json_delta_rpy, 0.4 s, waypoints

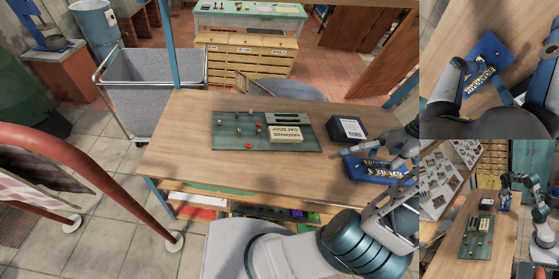R 441 -396 93, 0 0 -100, 100 -3 0, 24, tips 0 -21 157, 125 0 137, 0 22 157, -125 0 137. Base. Camera 14 174 651, 60 9 -79, 15 -99 0

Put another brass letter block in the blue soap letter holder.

{"arm": {"position": {"x": 71.3, "y": 125.4, "z": -0.5}, "rotation": {"roll": 0.2, "pitch": 0.2, "yaw": -4.2}, "thumb": {"thumb_x": 0.0, "thumb_y": -0.3, "thumb_z": 0.4}, "index": {"index_x": -0.8, "index_y": 0.0, "index_z": 0.8}, "middle": {"middle_x": 0.0, "middle_y": -0.2, "middle_z": 0.0}, "ring": {"ring_x": 0.8, "ring_y": 0.0, "ring_z": 0.8}}}
